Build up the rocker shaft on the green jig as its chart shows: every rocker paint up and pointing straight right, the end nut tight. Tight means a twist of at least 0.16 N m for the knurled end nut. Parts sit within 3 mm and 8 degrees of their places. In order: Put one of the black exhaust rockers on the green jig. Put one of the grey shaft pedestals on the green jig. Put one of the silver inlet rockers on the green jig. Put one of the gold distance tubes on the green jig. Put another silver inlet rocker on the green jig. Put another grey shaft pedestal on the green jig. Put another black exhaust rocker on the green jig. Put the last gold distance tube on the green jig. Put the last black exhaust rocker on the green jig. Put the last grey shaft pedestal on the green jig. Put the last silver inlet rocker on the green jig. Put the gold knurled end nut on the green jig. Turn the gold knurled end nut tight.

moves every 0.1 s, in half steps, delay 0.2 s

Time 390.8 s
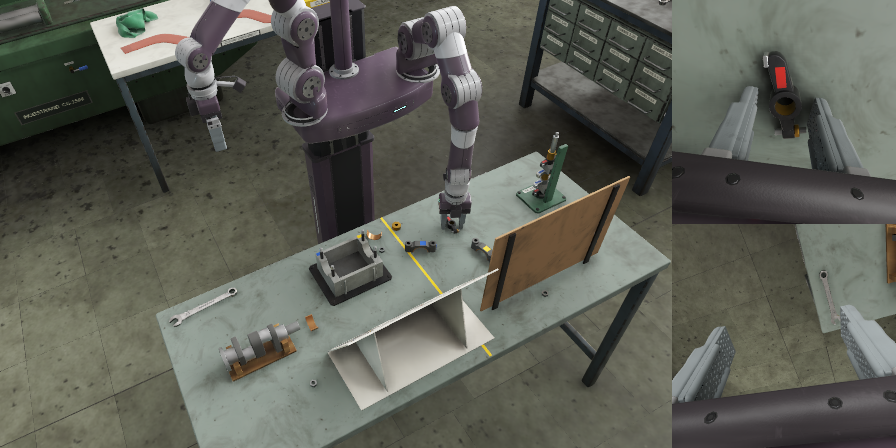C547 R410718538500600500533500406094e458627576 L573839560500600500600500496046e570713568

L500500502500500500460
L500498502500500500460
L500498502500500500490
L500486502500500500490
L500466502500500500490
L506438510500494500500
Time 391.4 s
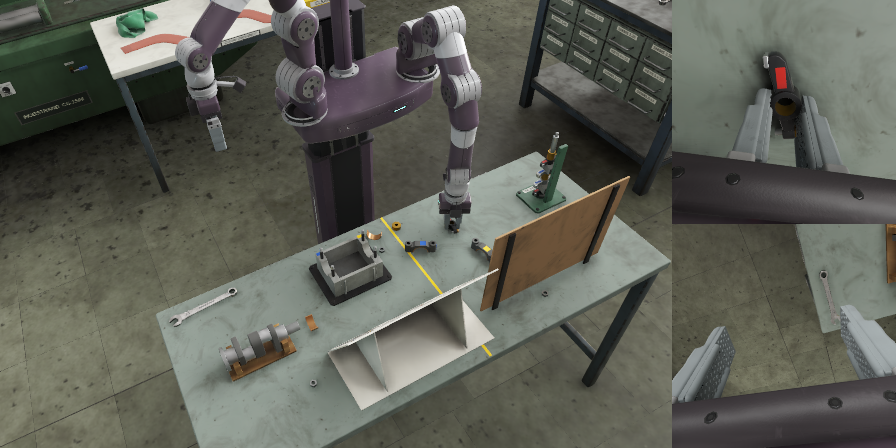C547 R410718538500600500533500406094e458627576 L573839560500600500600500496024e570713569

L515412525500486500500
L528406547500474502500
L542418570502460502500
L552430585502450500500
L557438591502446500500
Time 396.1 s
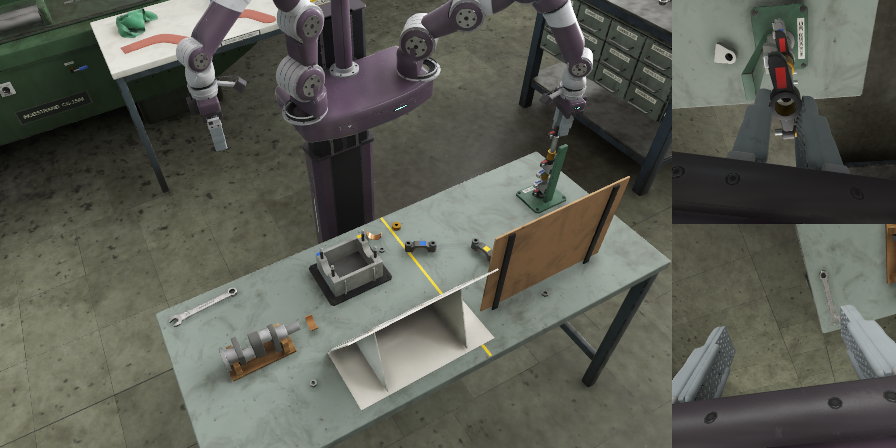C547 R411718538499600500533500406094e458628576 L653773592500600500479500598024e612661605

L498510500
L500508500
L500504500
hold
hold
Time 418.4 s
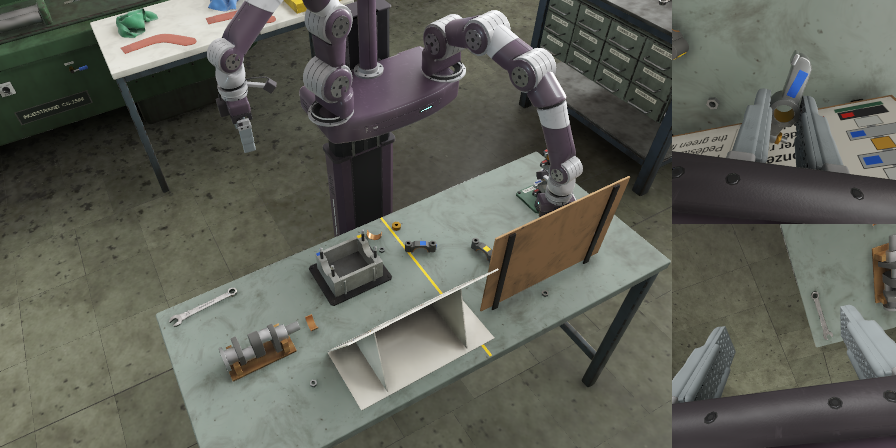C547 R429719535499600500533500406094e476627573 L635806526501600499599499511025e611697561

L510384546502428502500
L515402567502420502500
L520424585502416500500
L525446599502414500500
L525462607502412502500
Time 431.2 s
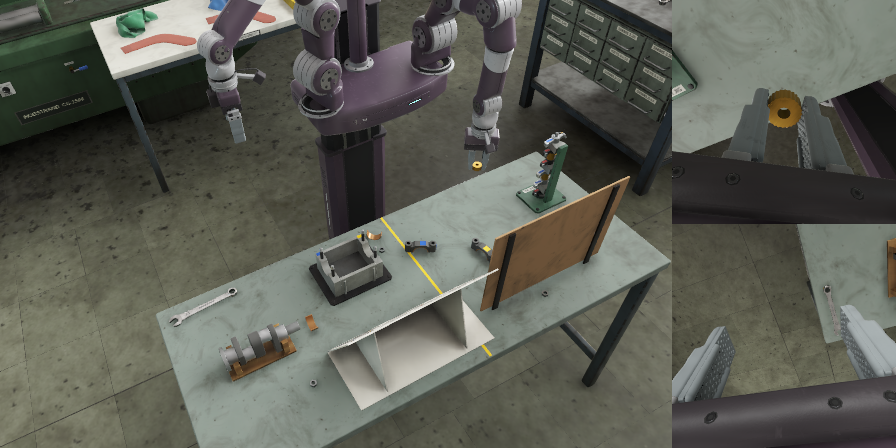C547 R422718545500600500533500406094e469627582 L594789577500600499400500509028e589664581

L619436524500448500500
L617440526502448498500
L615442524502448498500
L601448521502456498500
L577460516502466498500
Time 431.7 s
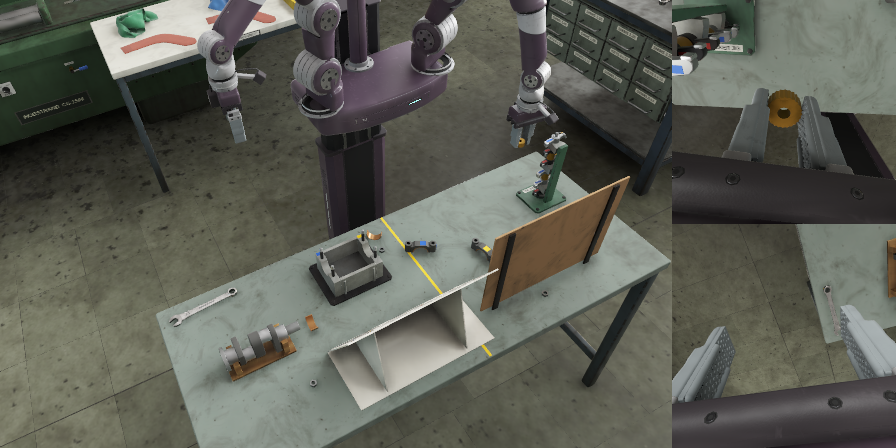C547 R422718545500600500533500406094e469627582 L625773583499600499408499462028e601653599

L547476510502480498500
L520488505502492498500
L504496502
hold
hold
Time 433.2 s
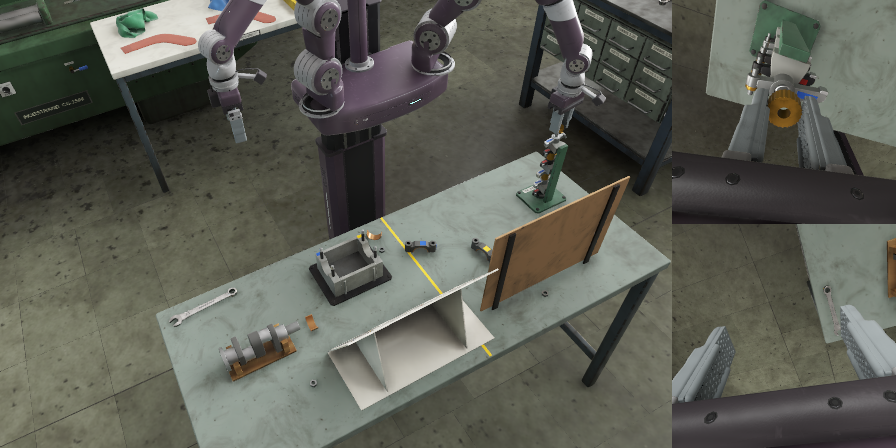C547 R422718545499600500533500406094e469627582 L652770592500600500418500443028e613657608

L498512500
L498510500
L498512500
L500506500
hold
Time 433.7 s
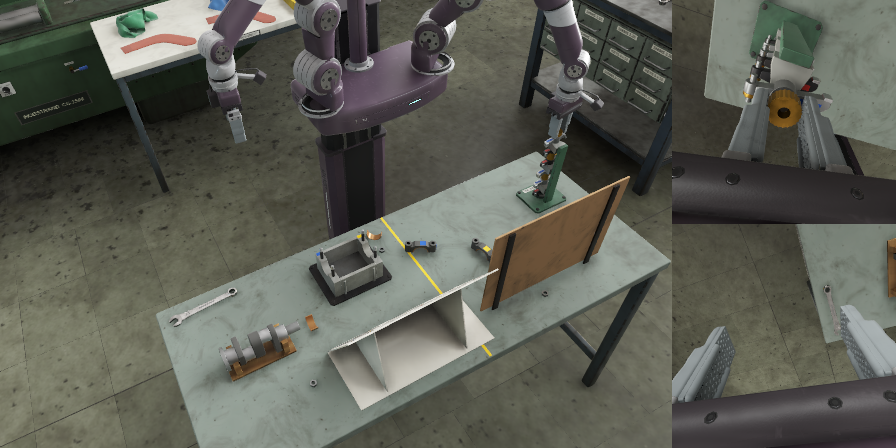C547 R422718545500600500533500406094e469627582 L652774592500600500418500443028e615660607

hold
hold
L500504500500544500500
L500504498500590500500
L500504498500608500500
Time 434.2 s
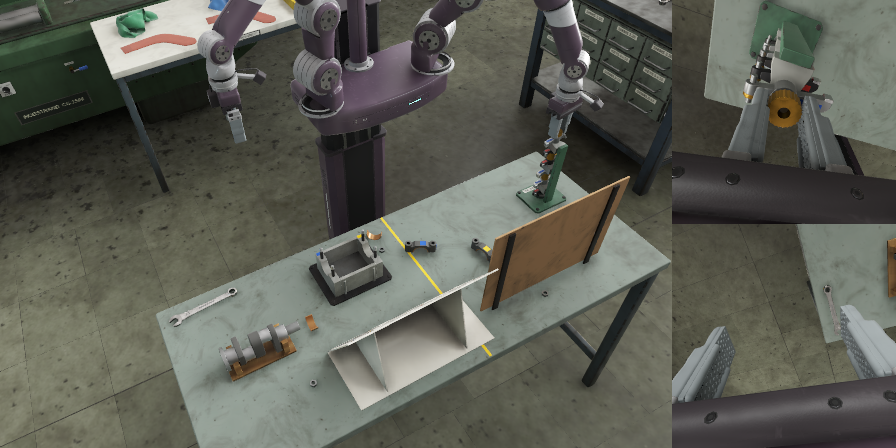C547 R422718545500600500533500406094e469627582 L652774592500600500416500446028e615660607

L500504498500610500500
L500504500500610500500
L500504500498612500500
L500504500500612500500
L500504500500610500500
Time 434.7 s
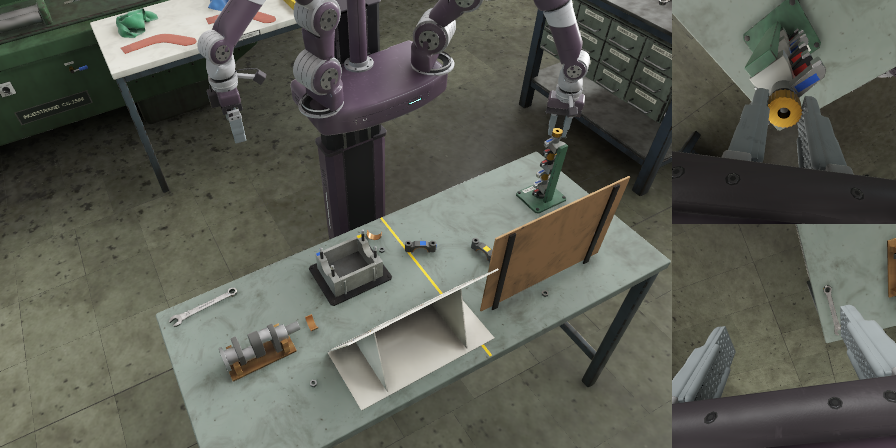C547 R422718545500600500533500406094e469627582 L651774592501600500409501541028e615660607

L500502500500610500500
L500502500500610500500
L500502500500610500500
L500502500500610500500
L500502500500610500500
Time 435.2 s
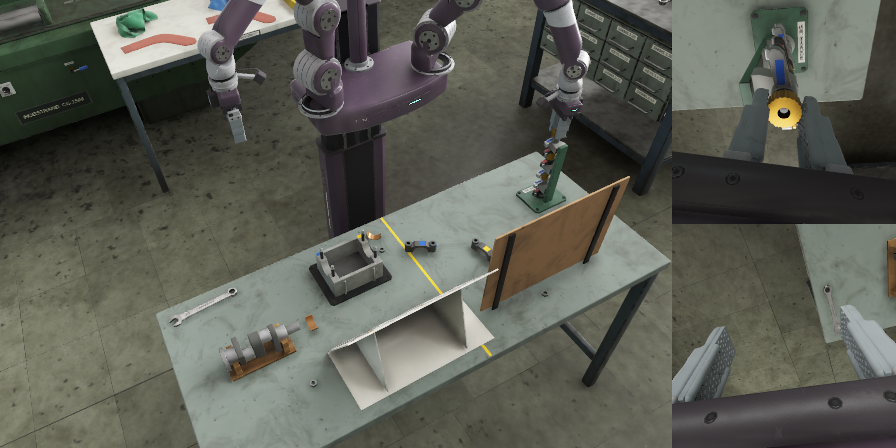C547 R422718545500600500533500406094e469627582 L651774592501600499488501599028e615660607

L500502500500610500500
L500502500500612500500
L500502500500612500500
L500502500500610500500
L500502500500610500500
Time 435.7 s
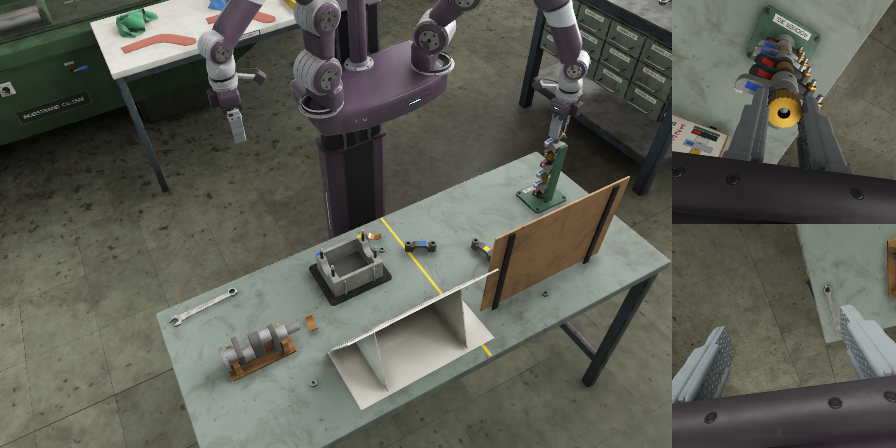C547 R422718545500600500533500406094e469627582 L651774592500600500572500569028e615660607

L500502500500610500500
L500502500500610500500
L500502500500610500500
L500502500500610500500
L500502500500610500500
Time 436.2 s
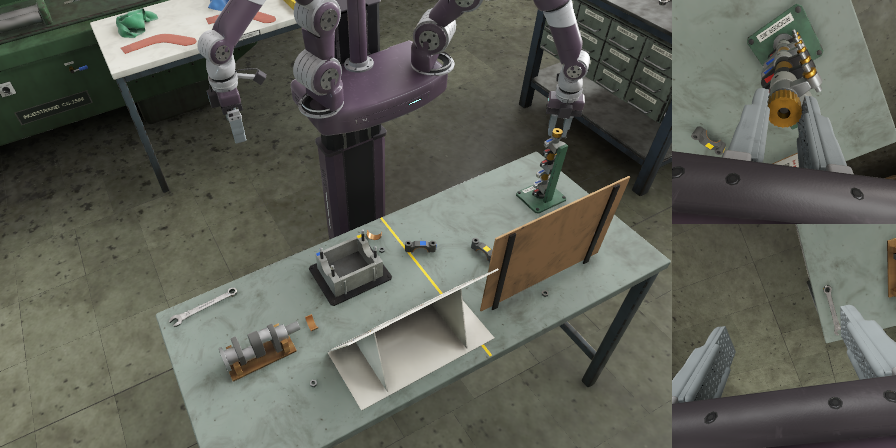C547 R422718545500600500533500406094e469627582 L652774592500600500593499464028e615660607

L500502498500612500500
L500502498500612500500
L500502500500602500500
L500502500500564500500
L500502500500524500500
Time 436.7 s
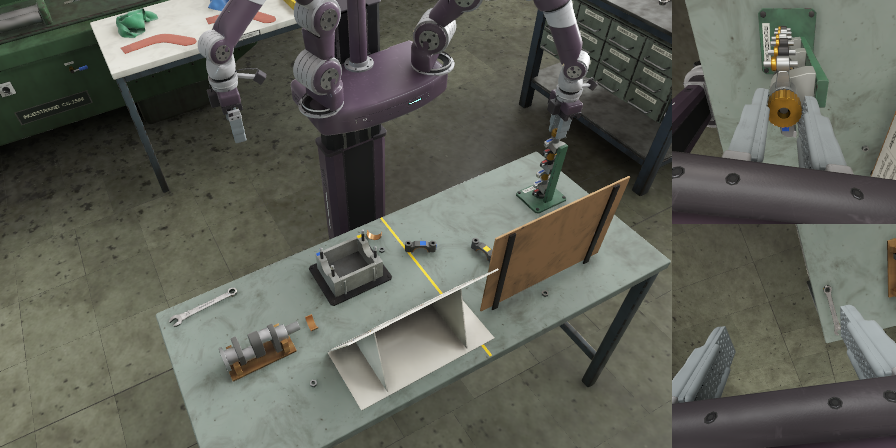C547 R422718545500600500533500406094e469627582 L652774592500600500519500402028e615660607

hold
hold
L500498500
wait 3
L500500500500500500510
L500500500500500500509
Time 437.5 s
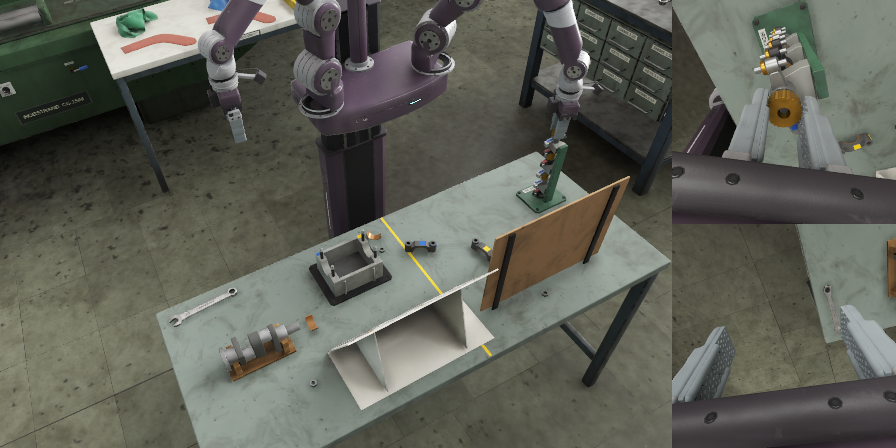C547 R422718545499600500533500406094e469627582 L652774592500600500500500400028e615660607

L498502500500498500500
L498502500500466500500
L498500500500424500500
L498498502500402500500
L498498502500396500500
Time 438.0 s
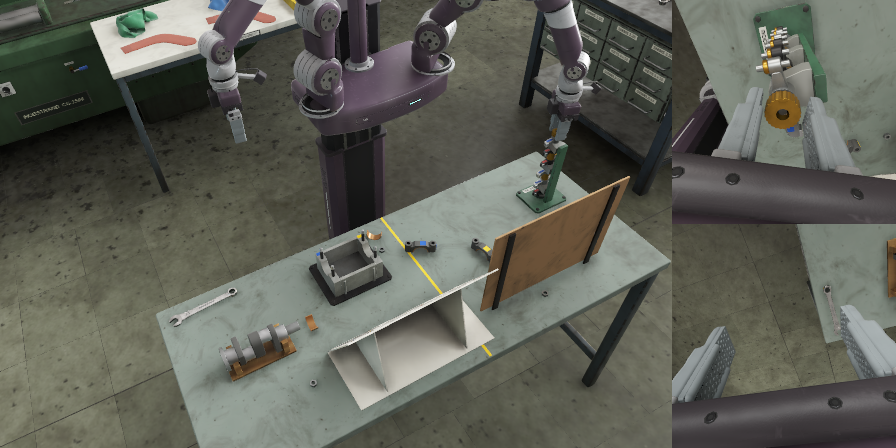C547 R422718545499600500533500406094e469627582 L652774591500600500518500402037e615660607

L498498500500396500500
L500498500500396500500
L500498500500396500500
L498500500500396500500
L498500500500394500500
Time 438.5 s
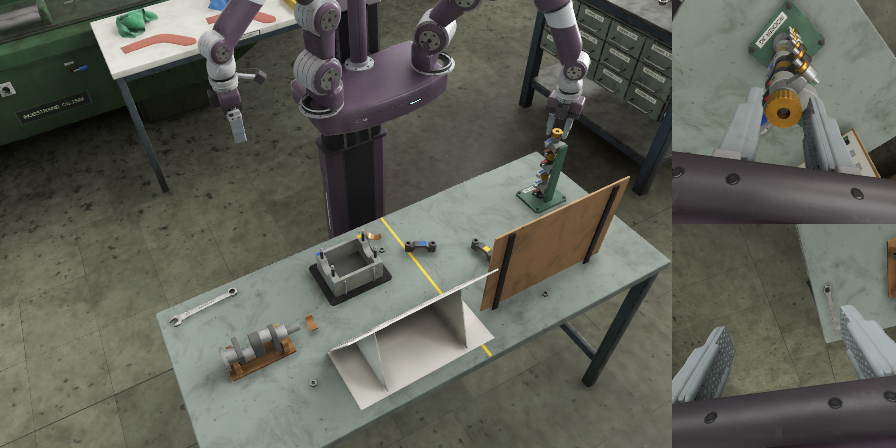C547 R422718545499600500533500406094e469627582 L652774592500600499591499459037e615660607

L500498502500396500500
L500498502500396500500
L498498500500396500500
L498498500500396500500
L498498500500396500500
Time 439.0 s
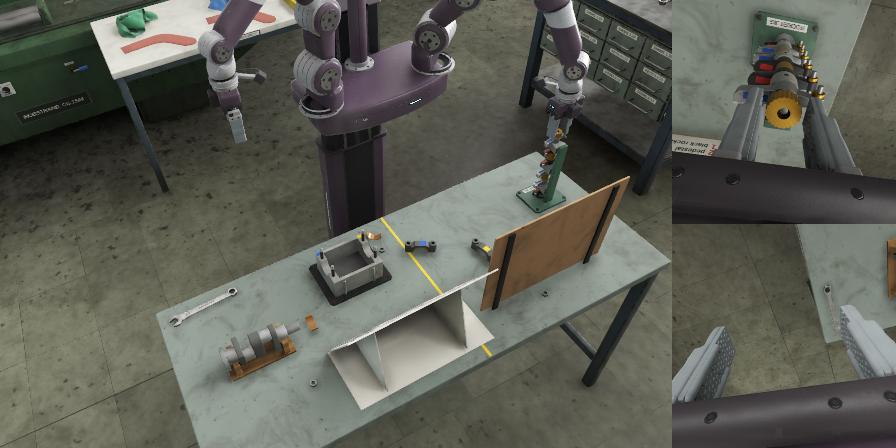C547 R422718545499600500533500406094e469627582 L652774592501600499589500545037e615660607

L500500502500396500500
L500500502500396500500
L498498500500396500500
L498498500500396500500
L498498502498396500500
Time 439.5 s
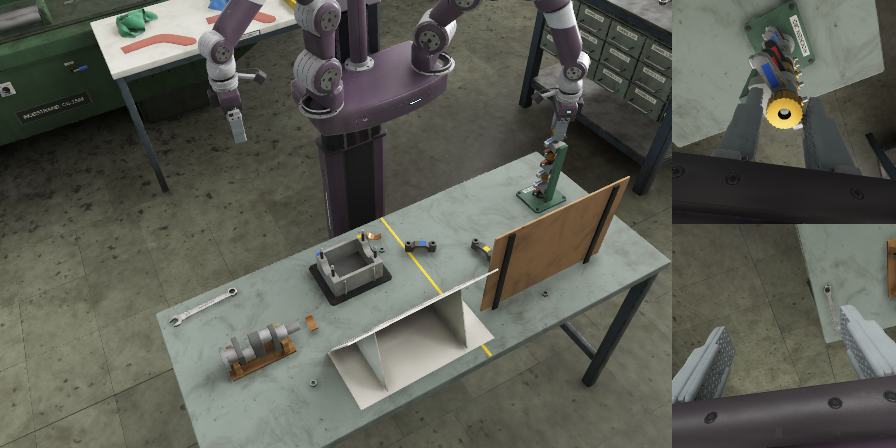C547 R422718545499600500533500406094e469627582 L652775592501600500502500600037e615661607

L500498502498396500500
L500498500500394500500
L498500500500394500500
L498500500500396500500
L498498500500396500500
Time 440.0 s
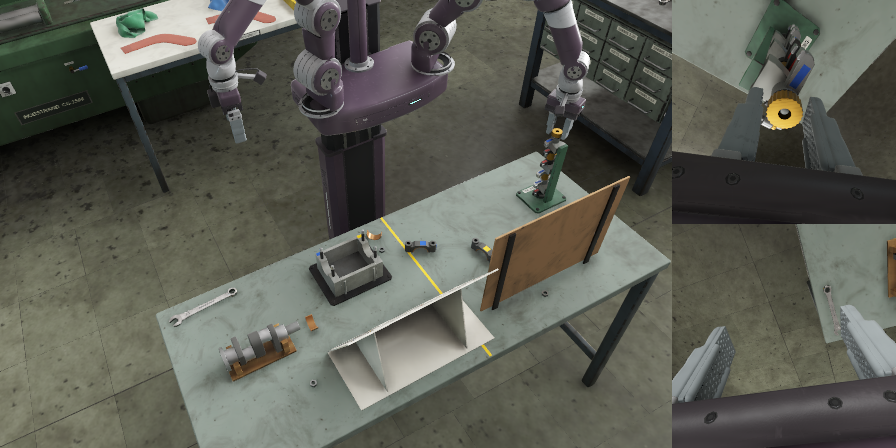C547 R422718545499600500533500406094e469627582 L652774592500600500418501557037e615661607

L500498500500396500500
L500498502500396500500
L498498502500396500500
L498498500500398500500
L498500500500432500500
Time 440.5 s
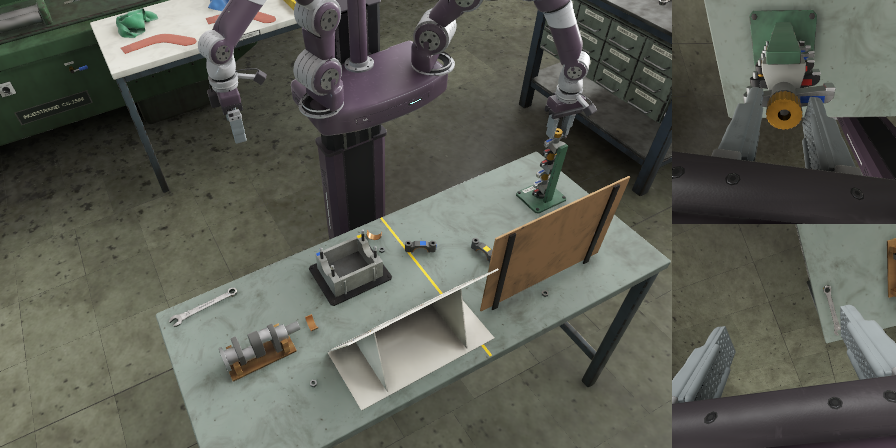C547 R422718545499600500533500406094e469627582 L652774592500600499407500464037e615661607

L500500500500474500500
hold
L498498502500500500463
L498498502
hold
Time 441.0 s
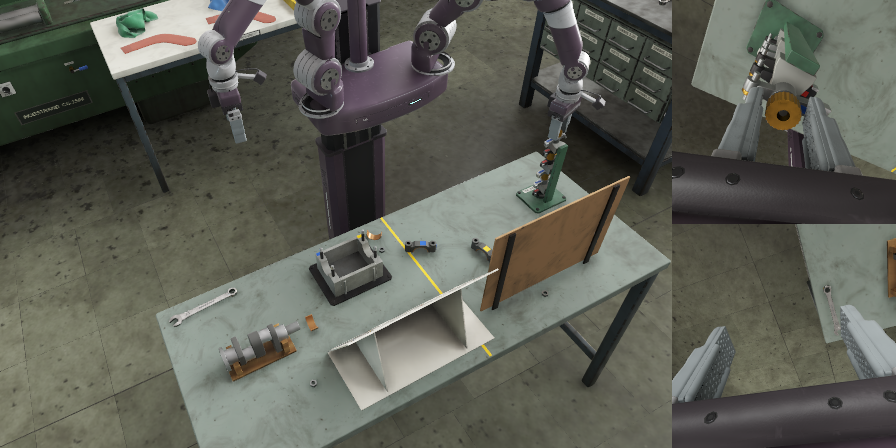C547 R422718545499600500533500406094e469627582 L652775591500600499429499430035e615661607

hold
L498498500500504500500
L498498500500536500500
L498498500500576500500
L498498502500598500500
L498498502500604498500
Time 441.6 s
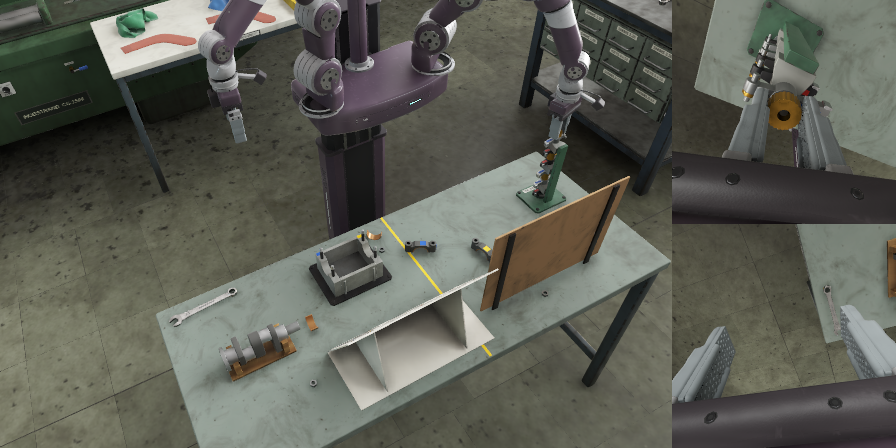C547 R422718545499600500533500406094e469627582 L652775591500600499426499433028e615661607

L498498502500606498500
L498498502500606500500
L500498502500604500500
L500498502500604500500
L500498502500604500500
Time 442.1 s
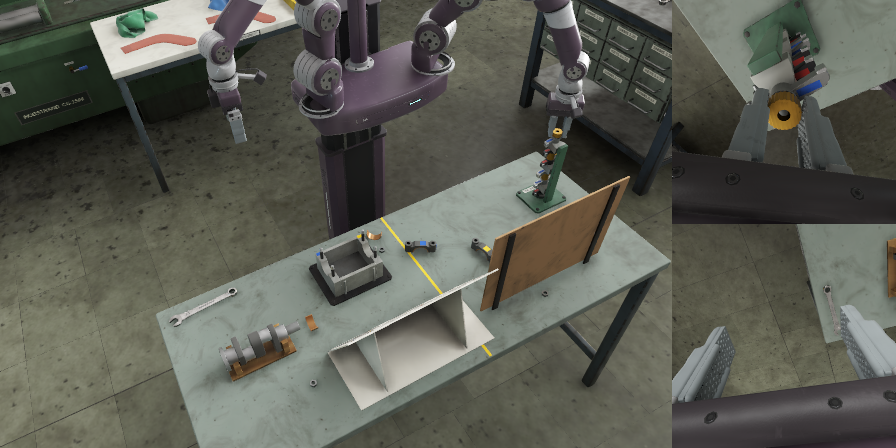C547 R422718544499600500533500406094e469627582 L651775591500600500404500529028e615661607

L500498500500604500500
L500498500500604500500
L500498500500604500500
L500498500500606500500
L500498500500606500500
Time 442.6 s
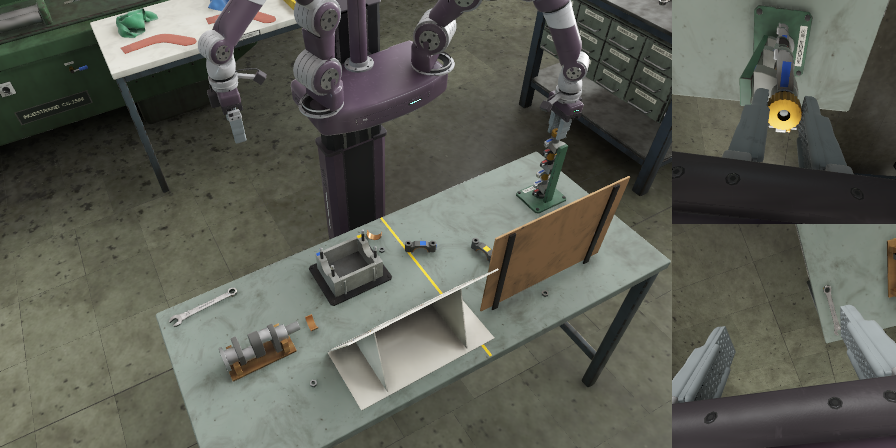C547 R422718545499600500533500406094e469627582 L651775592500600500470500595028e615661607

L500498500500604500500
L500498500500604500500
L500498500500604500500
L500498498500604500500
L500498498500604500500
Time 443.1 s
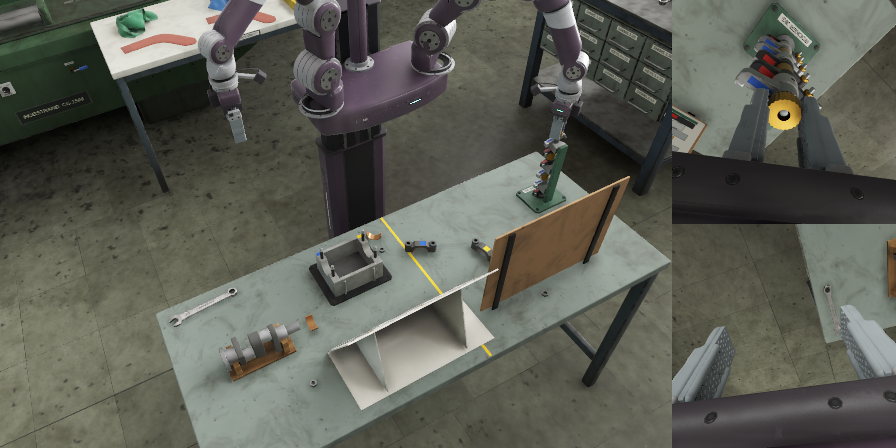C547 R422718545499600500533500406094e469627582 L651775592500600500563500577028e615661607

L500498498498606500500
L500496498500606500500
L500496498500604500500
L500496498500604500500
L498496498500604500500
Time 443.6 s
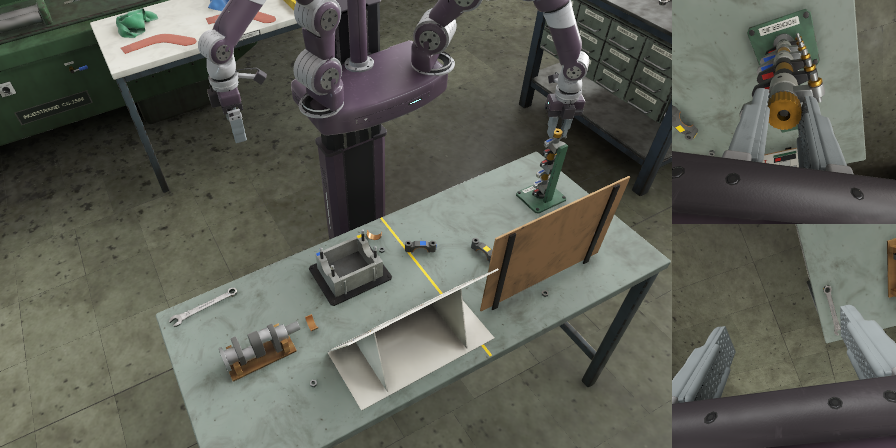C547 R422718545499600500533500406094e469627582 L652775592500600500599499490028e615661607

L498496498500606500500
L498496498500606500500
L498496498500604500500
L498496498500602500500
L498496500500570500500
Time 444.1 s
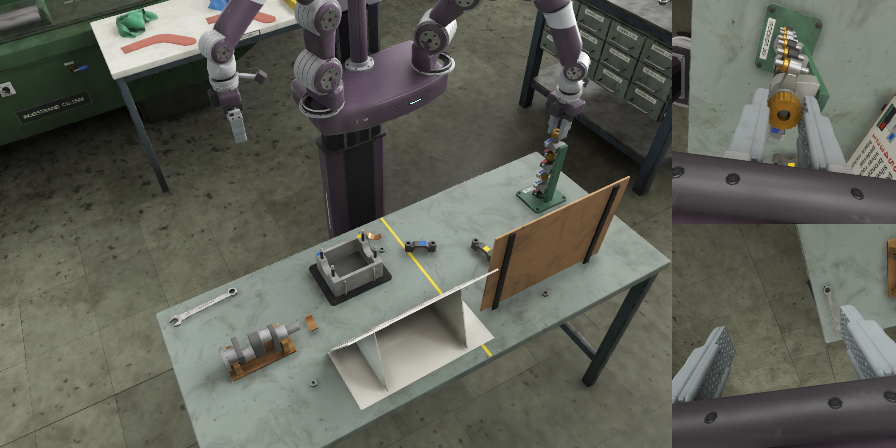C547 R422718545499600500533500406094e469627582 L652775592500600500547500412028e615661607

L498496500500528500500
hold
hold
L498496500500500500510
L498496500500500500509
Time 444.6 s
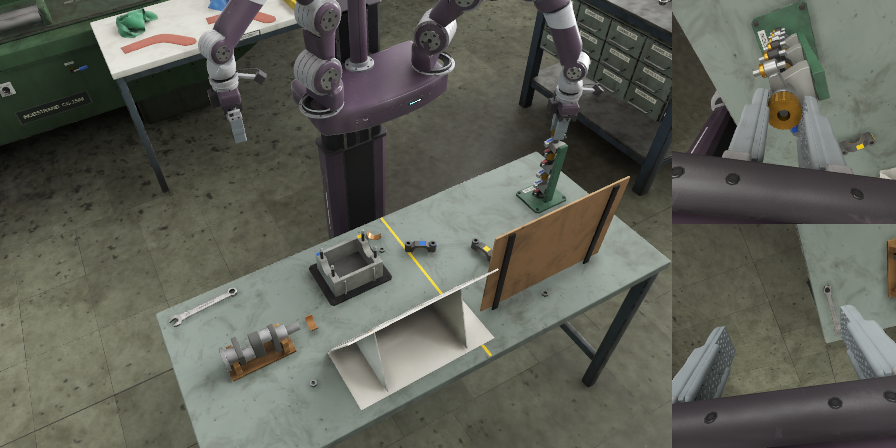C547 R422718545499600500533500406094e469627582 L652775592501600500497500400028e615661607

L498498500
hold
L498500500500482500500
L498498500500442500500
L498498502500410500500
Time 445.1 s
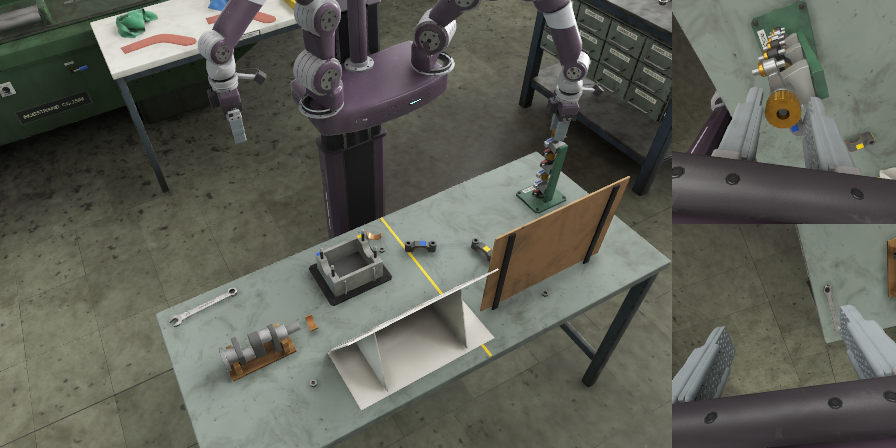C547 R422718545499600500533500406094e469627582 L652775592501600500497500400037e615661607

L498498502500398500500
L498500500500396500500
L500500500500394500500
L500498500500394500500
L500498502500396500500
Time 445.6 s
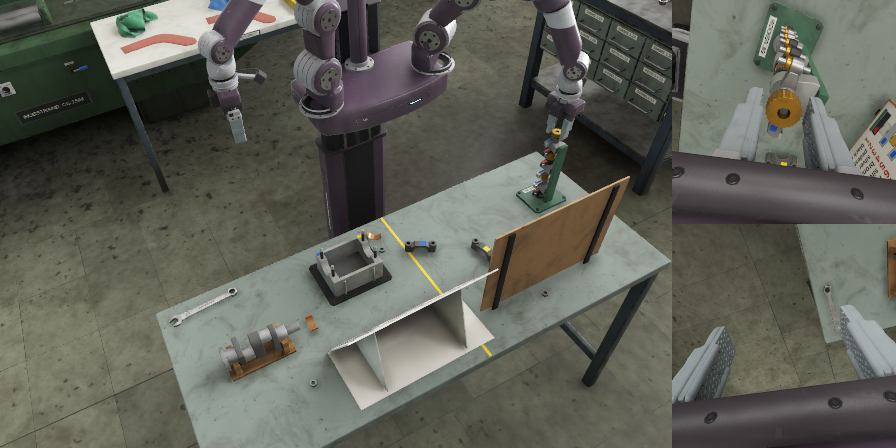C547 R422718545499600500533500406094e469627582 L651775592500600500560499420037e615661607

L498498502500396500500
L498498500500396500500
L498498500500394500500
L498500500500394500500
L500500500500396500500
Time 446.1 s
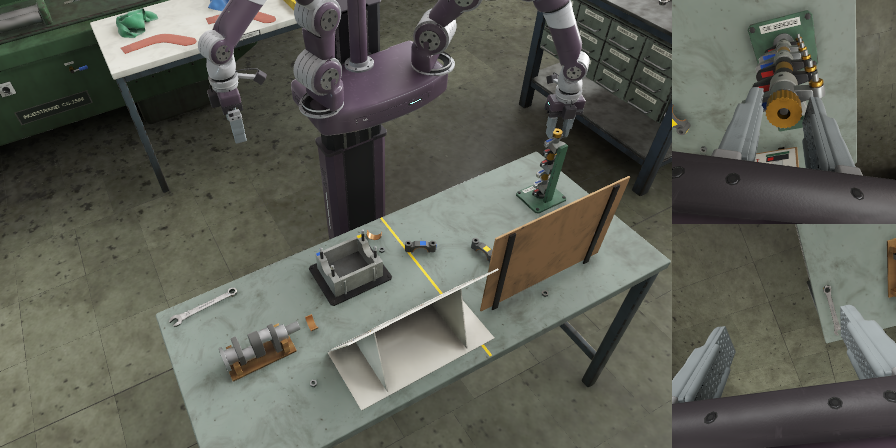C547 R422718545499600500533500406094e469627582 L652775592501600500599500516037e615661607

L500498500500396500500
L500498502500396500500
L498498502500396500500
L498498502500394500500
L498498500500394500500
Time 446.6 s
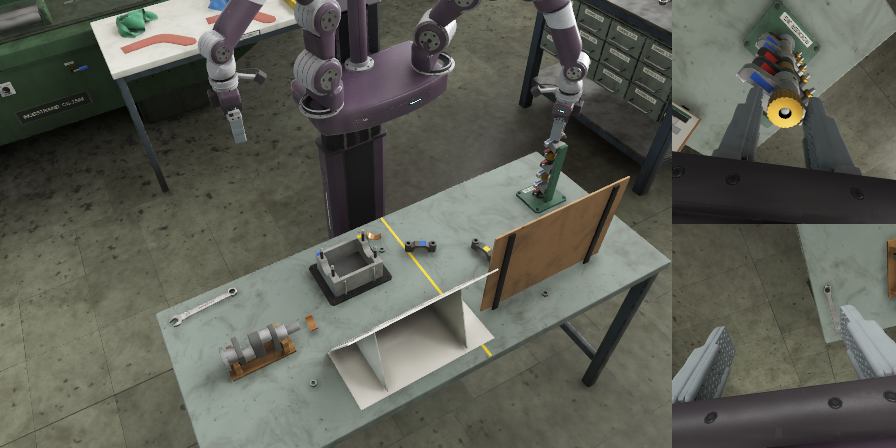C547 R422718545499600500533500406094e469627582 L652775591501600500541500591037e615661607

L500498500498396500500
L500500500498396500500
L498500500500396500500
L498498502500396500500
L498498502500396500500
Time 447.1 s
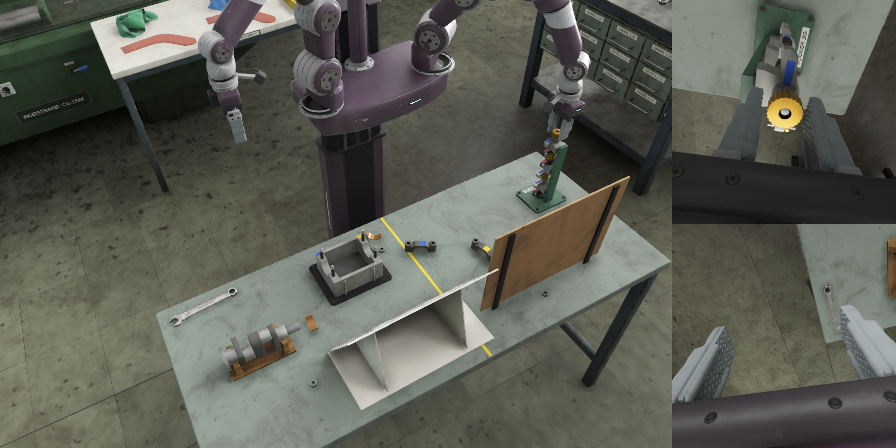C547 R422718545499600500533500406094e469627582 L652775592500600499455501589037e615661608

L500498500500394500500
L500498500500394500500
L498498500500396500500
L498498500500396500500
L498498500500396500500
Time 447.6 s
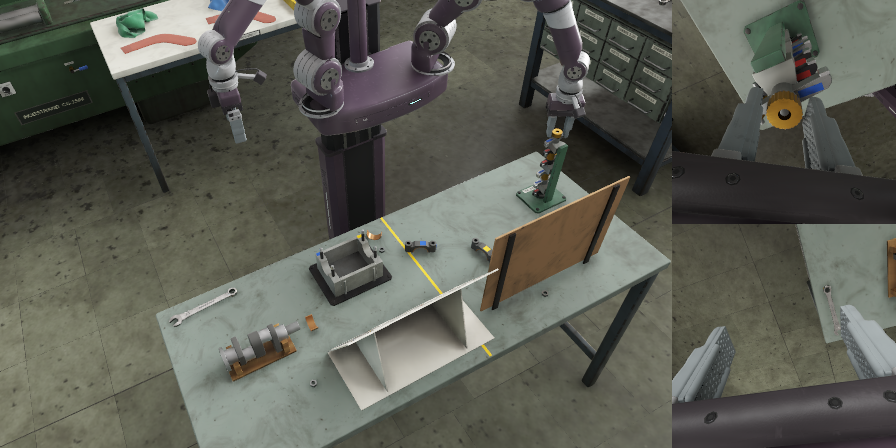C547 R422718545499600500533500406094e469627582 L652775592500600499401500511037e615661608

L500500502500412500500
L500500502500452500500
hold
hold
L498498500500500500463
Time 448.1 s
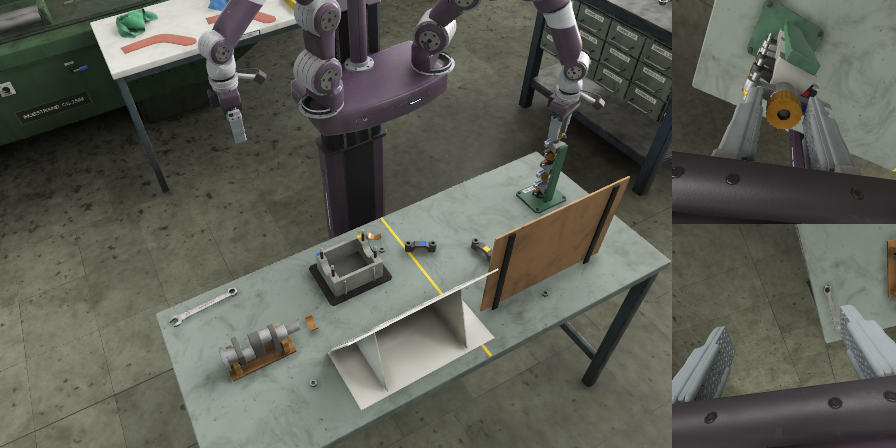C547 R422718545499600500533500406094e469627582 L652775592500600499429499429037e615661608

hold
hold
hold
L498498500500518500500
L498498500500558500500
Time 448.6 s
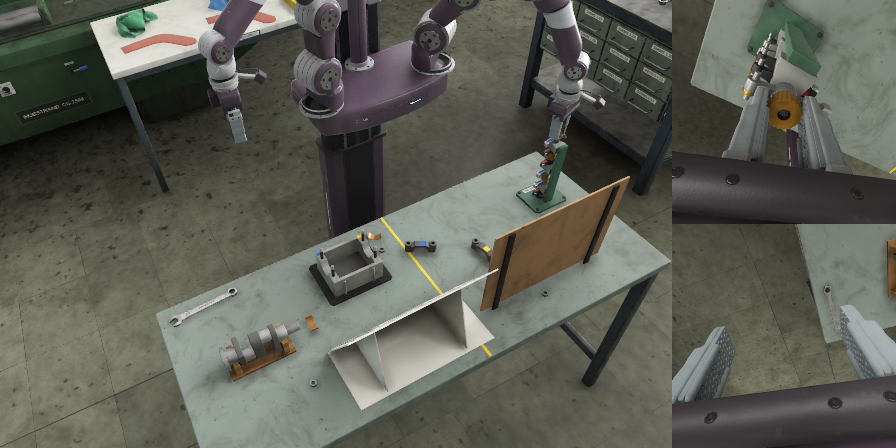C547 R422718545499600500533500406094e469627582 L652775592500600499430499429028e615661608

L498498500500590500500
L498498500500602500500
L498498500500604498500
L498498500500604498500
L500498500500604500500
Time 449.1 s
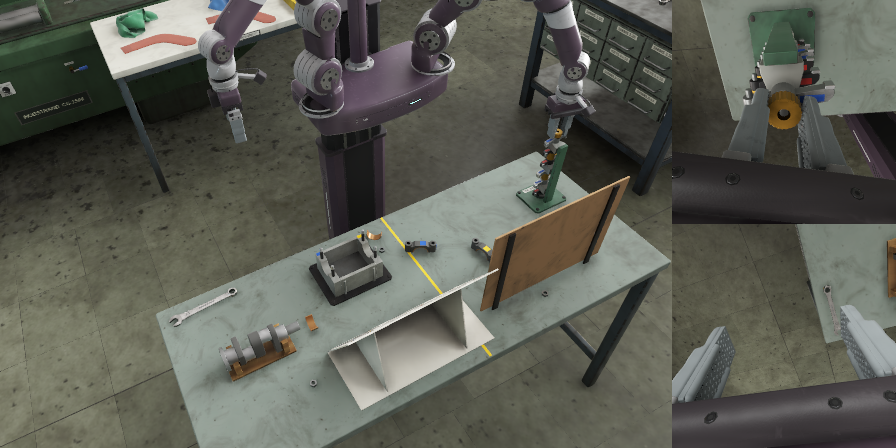C547 R422718545499600500533500406094e469627582 L652775592500600499401500488028e615661608

L500498500500606500500
L500498500500606500500
L500498500500604500500
L500498500500604500500
L500498500500604500500
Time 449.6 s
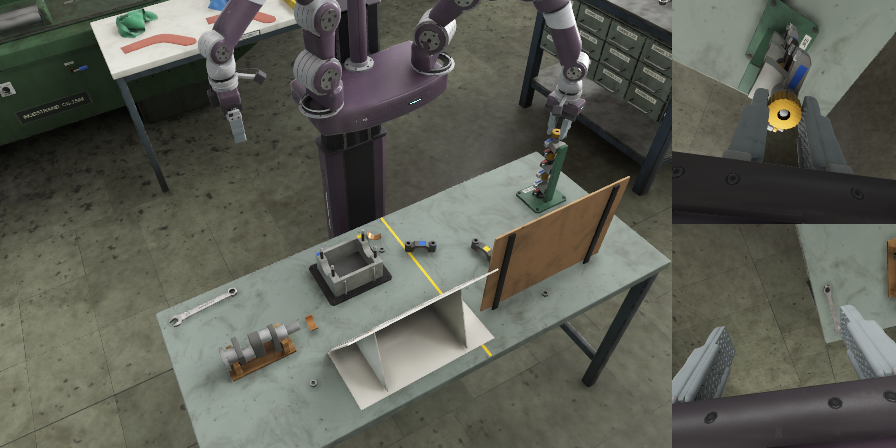C547 R422718545499600500533500406094e469627582 L651775592500600500436500576028e615661607

L500498500500604500500
L500498500500604500500
L500498500500606500500
L500498500500606500500
L500498500500604500500
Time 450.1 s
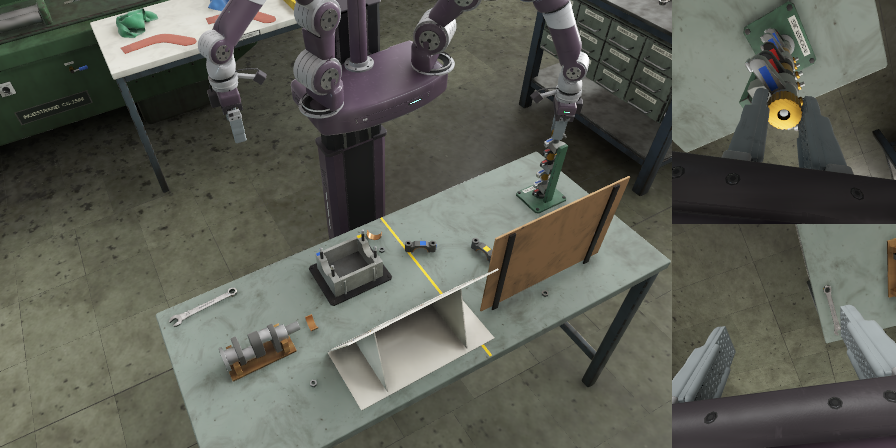C547 R422718545499600500533500406094e469627582 L651775592500600500528500596028e615661607

L500498500500604500500
L500498498500604500500
L500498498500604500500
L500498498498606500500
L500496498498606500500
